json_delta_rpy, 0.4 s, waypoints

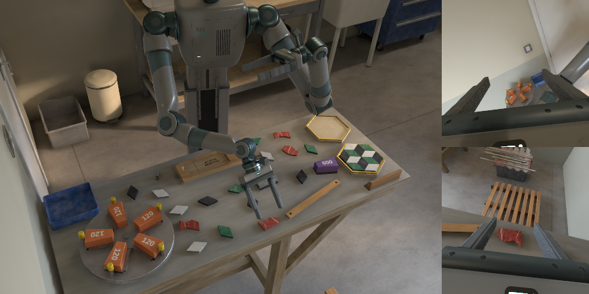R 795 112 941, 66 27 -70, 38 -92 0, 90. L 529 79 1398, 23 -96 -13, -94 -19 -30, 128. Base. Camera 1793 -266 2235, -72 13 -68, 17 99 1

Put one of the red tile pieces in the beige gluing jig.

{"right": {"position": {"x": -3.1, "y": 9.6, "z": -68.8}, "rotation": {"roll": 0.0, "pitch": 0.1, "yaw": -1.2}}, "left": {"position": {"x": 0.2, "y": 0.4, "z": -0.2}, "rotation": {"roll": 0.0, "pitch": -0.1, "yaw": 0.0}}}
